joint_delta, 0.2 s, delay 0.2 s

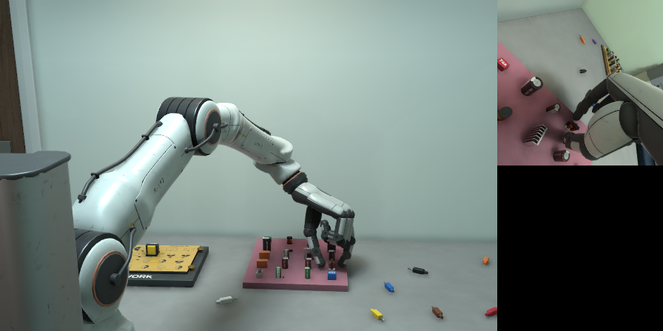R joints 17 59 55 -68 86 59, 702 -348 42, -26 -3 -97, 2 -100 3, 11, tips 30 42 177, 30 92 178, 8 57 91, -14 54 83, -30 53 77. Torso joints 487. Base. Camera -658 -344 593, 96 14 -23, 13 -99 -3

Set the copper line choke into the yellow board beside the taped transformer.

R500500500500500500490t500509500i501496500m500500500r499500500l501500500 B500500500
